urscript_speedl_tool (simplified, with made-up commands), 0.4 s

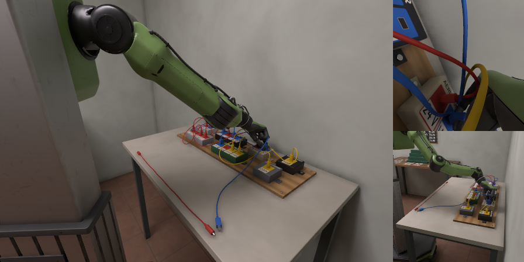R 313 392 802, 38 82 -43, 76 -1 65, 0, tips 12 40 121, 15 64 126, 6 45 62, -10 37 59. Base. Camera 1258, -1 36 93, 100 2 0

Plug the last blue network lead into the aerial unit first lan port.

speedl(in_tool([-0.006, 0.004, -0.019, -0.02, 0.01, 0.03]), a=5)
rq_move(255)
set_thumb([-0.008, -0.109, 0.044])
set_index([-0.017, 0.086, 0.044])
set_middle([0.000, -0.005, 0.030])
set_ring([0.000, 0.008, 0.017])
set_base([0.000, 0.000, 0.000])
